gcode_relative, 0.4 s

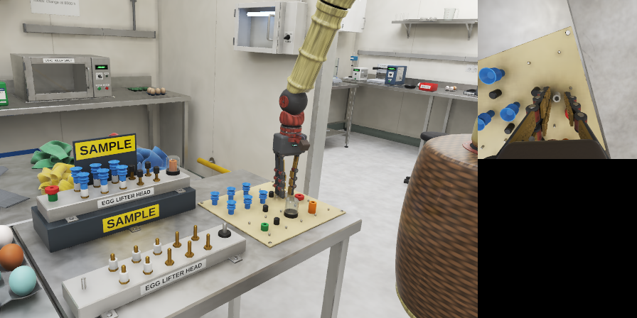R 595 13 881, -1 0 -100, -21 -98 0, 27. Base. Camera -159 793 1319, 75 -59 -31, -60 -80 5

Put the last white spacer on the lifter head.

G91 G1 X0.0 Y0.0 Z0.0 A0.0 B0.0 C0.0 S0.1
